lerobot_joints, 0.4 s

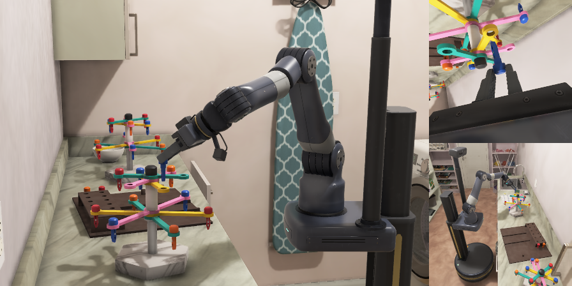R joints -56 40 57 -52 76 90, 523 389 318, 73 -29 -62, 39 92 2, 21. Torso joints 594. Base. Camera 400 1821 633, 0 -98 -19, -100 0 0
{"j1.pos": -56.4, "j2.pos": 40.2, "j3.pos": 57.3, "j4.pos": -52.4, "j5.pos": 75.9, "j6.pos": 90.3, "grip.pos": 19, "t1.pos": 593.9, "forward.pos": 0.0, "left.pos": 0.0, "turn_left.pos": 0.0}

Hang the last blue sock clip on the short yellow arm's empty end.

{"j1.pos": -56.5, "j2.pos": 40.7, "j3.pos": 58.0, "j4.pos": -52.4, "j5.pos": 75.1, "j6.pos": 91.3, "grip.pos": 0, "t1.pos": 593.9, "forward.pos": 0.0, "left.pos": 0.1, "turn_left.pos": 0.0}
